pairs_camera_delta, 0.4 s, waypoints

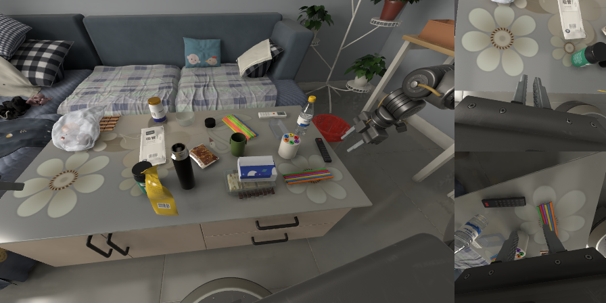R 475 -32 705, -23 53 82, 6 84 -53, 49. L -578 94 486, 3 25 97, 100 4 -4, 14. Base. Camera 1098, 0 -70 -71

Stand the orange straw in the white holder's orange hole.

R: position x=+1 y=+17 z=+8 rotation rx=-2.0 ry=-0.4 rz=-1.1 grip=-36 | L: position x=+0 y=+0 z=-1 | base forward=+0 left=+0 turn_left=+0.0
